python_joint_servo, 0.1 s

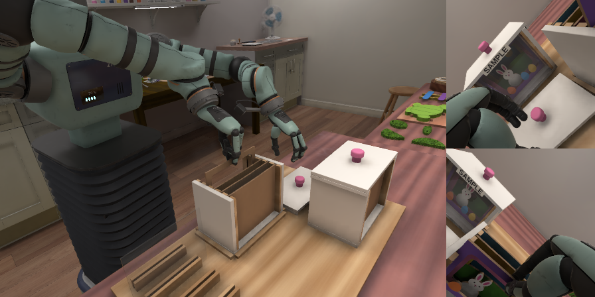R joints 120 35 -107 95 -135 78 -96, 583 -24 946, 8 -1 -100, 98 -20 8, 0, tips 13 32 105, 14 44 106, 5 37 59. L joints 67 52 -53 96 71 -82 74, 610 171 876, 0 0 -100, -99 12 0, 38, tips 13 -14 104, 18 -64 105, 4 -65 105. Torso joints 200. Base. Camera 877 -419 1207, -56 70 -43, 80 60 -7
right.servo_j([2.086, 0.619, -1.863, 1.655, -2.363, 1.368, -1.679])
right.gripper.move(0.000)
right.move_thumb(0.013, 0.032, 0.105)
right.move_index(0.014, 0.044, 0.106)
right.move_middle(0.005, 0.037, 0.059)
left.servo_j([1.176, 0.908, -0.928, 1.676, 1.231, -1.433, 1.299])
left.gripper.move(0.038)
left.move_thumb(0.013, -0.014, 0.104)
left.move_index(0.018, -0.064, 0.105)
left.move_middle(0.004, -0.065, 0.105)
torso.move(0.200)
base.move(0.000, 0.000, 0.000)

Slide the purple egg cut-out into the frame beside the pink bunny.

right.servo_j([2.034, 0.597, -1.870, 1.647, -2.416, 1.358, -1.638])
right.move_thumb(0.013, 0.035, 0.104)
right.move_index(0.014, 0.043, 0.105)
left.servo_j([1.171, 0.904, -0.931, 1.670, 1.225, -1.426, 1.295])
torso.move(0.203)
base.move(0.000, 0.000, 0.001)
